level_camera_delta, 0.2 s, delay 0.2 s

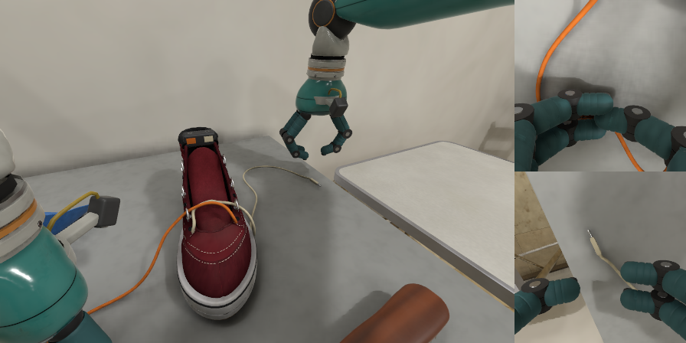R 113 202 412, 0 100 2, -99 0 -16, 30, tips 0 -24 129, 12 23 131, -12 23 130. L -156 246 87, 0 100 -2, 95 -1 -32, 0, tips 0 4 129, 12 1 129, -12 -2 131. Base. Head -12 30. Camera 1060, 0 50 86, 100 0 0

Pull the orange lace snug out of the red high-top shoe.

R500500500500500500501t500500500i500500500m500500500 L500500501501500500500t500494495i500503498m500506496 B500500500
